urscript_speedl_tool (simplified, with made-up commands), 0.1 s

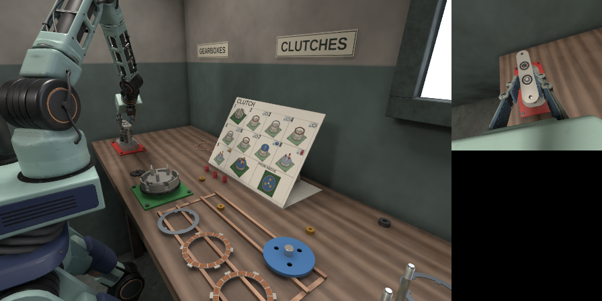R -477 278 1132, -42 68 60, 82 0 57, 37. Base. Camera 417, 0 35 94, 100 0 0

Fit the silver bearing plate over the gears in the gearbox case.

speedl(in_tool([-0.025, 0.000, 0.021, 0.00, 0.00, 0.00]), a=5)
rq_move(204)
set_base([0.000, 0.000, 0.00])
